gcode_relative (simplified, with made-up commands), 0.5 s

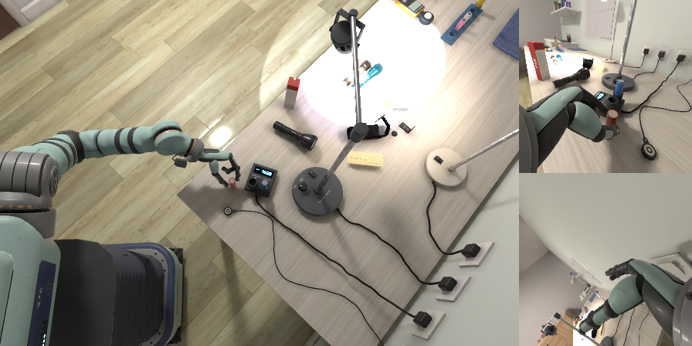R 534 -235 1084, 25 97 7, 97 -25 -4, 81, tips 13 -10 103, 18 89 104, 3 90 105. L 485 307 690, 34 -71 -62, -90 -43 0, 11, tips 13 -23 104, 13 -56 105, 5 -36 62. Camera 541 48 1546, 3 31 -95, 100 -5 1

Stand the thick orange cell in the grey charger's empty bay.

T2 G91 G1 X0.0 Y0.0 Z0.0 A0.0 B0.0 C0.0 S0.0
T2 M100 (thumb) 0.0 -7.1 -1.0
T2 M100 (index) 0.0 4.4 -1.1
